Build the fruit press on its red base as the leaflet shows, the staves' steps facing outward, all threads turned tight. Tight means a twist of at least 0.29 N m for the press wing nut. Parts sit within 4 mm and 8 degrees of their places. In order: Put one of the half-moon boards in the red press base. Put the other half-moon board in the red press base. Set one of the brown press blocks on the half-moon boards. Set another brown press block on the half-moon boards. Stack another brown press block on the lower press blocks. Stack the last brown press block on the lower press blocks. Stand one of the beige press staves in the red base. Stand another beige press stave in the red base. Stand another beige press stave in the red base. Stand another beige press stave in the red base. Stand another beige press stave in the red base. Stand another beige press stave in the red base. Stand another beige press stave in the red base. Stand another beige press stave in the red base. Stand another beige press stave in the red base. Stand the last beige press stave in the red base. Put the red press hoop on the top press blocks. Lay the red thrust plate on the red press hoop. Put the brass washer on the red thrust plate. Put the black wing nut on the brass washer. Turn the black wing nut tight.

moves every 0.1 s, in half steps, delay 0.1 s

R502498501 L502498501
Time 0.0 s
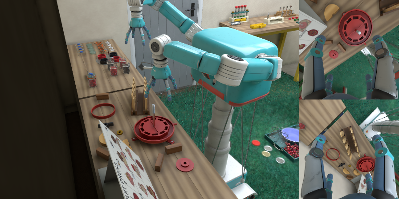C532 R480611592500600500545500411126t500427623i572500623m500572623r428500623e509572657 L509637489501600501455500589126t500573623i573500623m500427623r427500623e569593449

R502494501 L502494501
R502484501e493500501 L502482501e500492500
R504470502e488492503 L502468501e500480500
R504458502e488482503 L502458501e500468500
R502448501e489476499 L502450501e499462502
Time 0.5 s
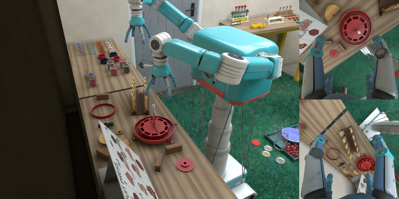C532 R480608592500600500545500411126t500427623i572500623m500572623r428500623e508571657 L509633489501600501455500589126t500573623i573500623m500427623r427500623e569591450

R502446501e490472497 L502448501e499460502
R502450501e492468498 L502450501e499460502
R502456501e494468499 L502454501e500460500
R502456501e494468499 L502456501e500462500
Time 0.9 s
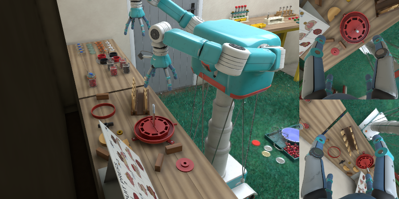C532 R480597592500600500544500410126t500427623i572500623m500572623r428500623e506565656 L509623489501600501455500589126t500573623i573500623m500427623r427500623e568582450

R503454499e495468497 L502454501e500460500
R503456499e494468499 L502456501e500462500
R502458501e496468500 L502456501e500462500
R502458501e496468500 L502458501e500462500
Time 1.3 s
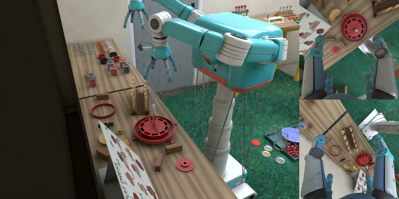C532 R480588592500600500545500410126t500427623i572500623m500572623r428500623e504558656 L509614489501600501455500589126t500573623i573500623m500427623r427500623e568574450

R502456501e494470499 L502456501e500462500
R502456501e494470499 L502456501e500462500
R502458501e494472499 L502460501e500464500
R502464501e493476501 L502464501e498468499
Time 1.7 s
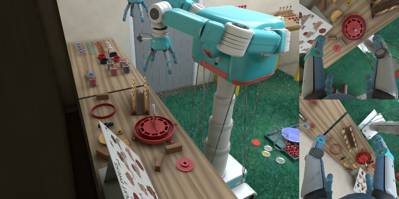C532 R480579592500600500545500410126t500427623i572500623m500572623r428500623e503551655 L509604489501600501455500589126t500573623i573500623m500427623r427500623e568565450

R502472501e492480503 L502472501e499474497
Re493494501
hold
L504498502
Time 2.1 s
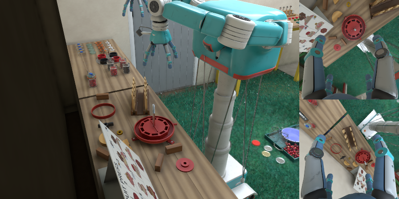C532 R480574592500600500544500410126t500427623i572500623m500572623r428500623e501547655 L509599489501600501455500589126t500573623i573500623m500427623r427500623e568559450

hold
L502494501
hold
B501500504
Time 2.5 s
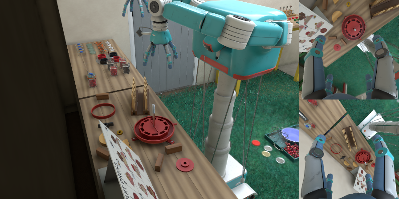C532 R480574592500600500544500410126t500427623i572500623m500572623r428500623e501547655 L509599489501600501455500589126t500573623i573500623m500427623r427500623e568560450

B502500514
B504500527
R503496499 B507501539
L504498497 B509502548
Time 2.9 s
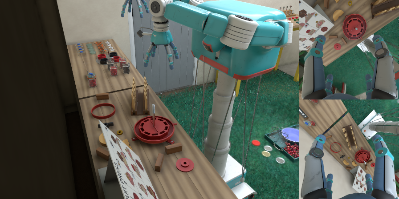C532 R478574589500600500547500412126t500427623i572500623m500572623r428500623e497547651 L510599487501600501453500588126t500573623i573500623m500427623r427500623e571560449

R498498495 B510504555
B511505561
R501498498 B512507564
B513510563
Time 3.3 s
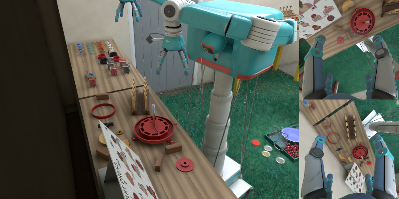C532 R472574567500600500561500420126t500427623i572500623m500572623r428500623e478547629 L520599471501600501439500579126t500573623i573500623m500427623r427500623e588560444

B514512563
L501498498 B515515562
B515517558
B516520552
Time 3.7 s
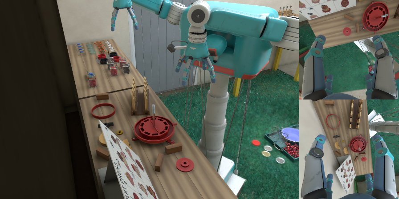C532 R468574534500600500578500437126t500427623i572500623m500572623r428500623e460547596 L538599453500600501422500562126t500573623i573500623m500427623r427500623e611560442

B515522545
B514524539
B512526531
B510528522
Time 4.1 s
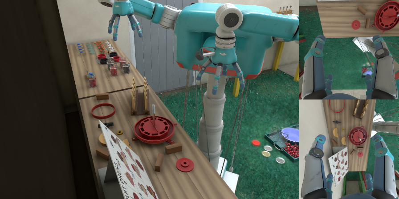C532 R472574501500600500590500457126t500427623i572500623m500572623r428500623e450547563 L559599438500600501409500542126t500573623i573500623m500427623r427500623e630560444

B508529511
R500496504 L498496504 B506531499
B503532491
R500496509
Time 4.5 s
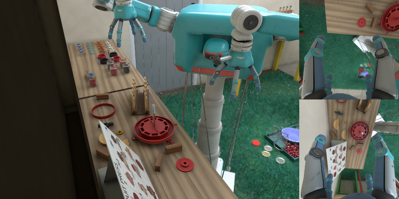C532 R475574486500600500594500466126t500427623i572500623m500572623r428500623e447547548 L567600432500600501406500534126t500573623i573500623m500427623r427500623e637560445

hold
hold
hold
hold
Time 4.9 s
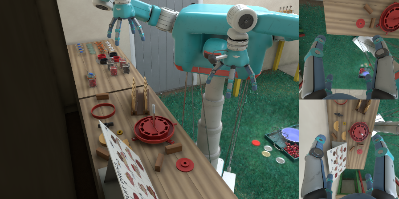C532 R474574490500600500593500463126t500427623i572500623m500572623r428500623e447547551 L565599433500600501407500536126t500573623i573500623m500427623r427500623e635560444

hold
hold
R503496504
hold
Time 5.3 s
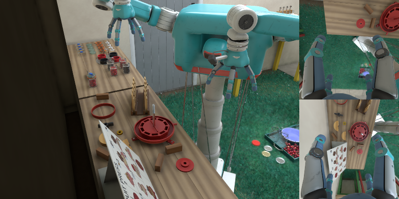C532 R474574490500600500593500463126t500427623i572500623m500572623r428500623e447547551 L564599433500600501407500536126t500573623i573500623m500427623r427500623e635560444

R500500500t500502500i498500500m500498500r502500500 B500500500
R498520499500492500500t500511500i489500500m500489500r511500500e499500506
R497546496500482500500t500512500i488500500m500488500r512500500e495506511
R495576493500470500500t500511500i489500500m500489500r511500500e489522510
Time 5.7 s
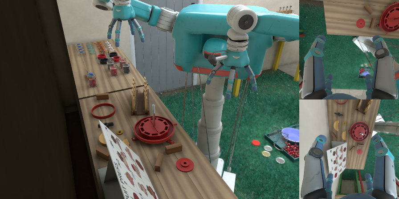C532 R474576489500600500594500466125t500430624i569500624m500569624r431500624e447547551 L564599432500600501407500536126t500573623i573500623m500427623r427500623e635560443

R492602489500460500500t500507499i490500499m500490499r510500499e484536506
R490616489498456499500t500506500i489500500m500489500r511500500
R491620487498454499500t500505500i489500500m500489500r511500500
R493618488500454500500t500506500i495500500m500495500r505500500
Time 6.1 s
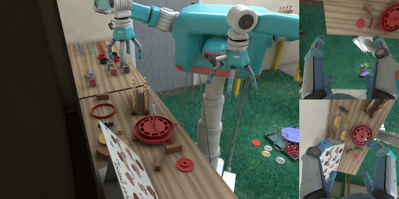C532 R472597487500600500600500492099t500443623i555500623m500555623r445500623e444554552 L564599432500600501407500536126t500573623i573500623m500427623r427500623e635560444

R494618486500454500500t500507500i496500500m500496500r504500500
R492618485498454499500t500508500i496500500m500496500r504500500
R491618487498454499500t500500501i493500500m500493500r507500500
R491618487497456501500t500498500i499500500m500499500r501500500
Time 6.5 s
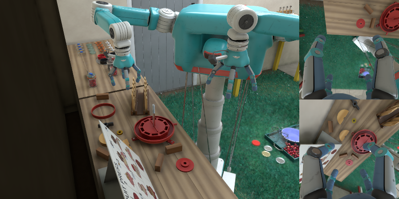C532 R470623483500600500596500527085t500451623i549500623m500549623r451500623e442565549 L565599432500600501407500536126t500573623i573500623m500427623r427500623e635560444

R493618488499454502500t500502500i499500500m500499500r501500500
R494618486500454500500
R492618485498454499500t500501500i497500500m500497500r503500500
R491618487498454499500t500509499i484500498m500484498r516500498
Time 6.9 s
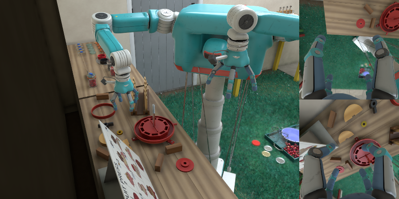C532 R468650480500600501581500558080t500452624i546500623m500546623r454500623e442578544 L565599432500600501407500536126t500573623i573500623m500427623r427500623e635560444

R493616488497454501500t500502500i497500500m500497500r503500500
R494614486497456501500i503500500m500503500r497500500
R493610488499458502500t500497500e523562471
R494592490499464502500e523548471
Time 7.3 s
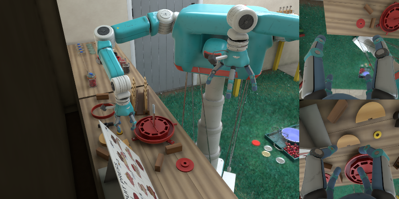C532 R466676477500600500557500582070t500456623i540500623m500540623r460500623e445592539 L564599432500600501407500536126t500573623i573500623m500427623r427500623e635560444

R495566493498474499500
R497534496498486499500
R500510500
hold
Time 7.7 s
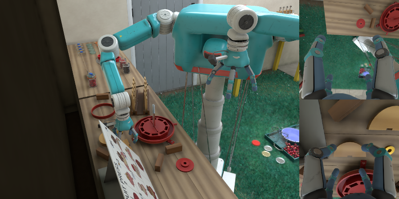C532 R464692475500600500540500592077t500454623i545500623m500545623r455500623e449600534 L564599432500600501407500536126t500573623i573500623m500427623r427500623e635560444

hold
hold
hold
R501494503
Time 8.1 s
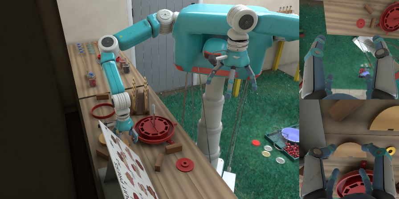C532 R464692475500600500539500592078t500454623i545500623m500545623r455500623e449601534 L565599432500600501407500536126t500573623i573500623m500427623r427500623e635560444

hold
hold
hold
R496514503
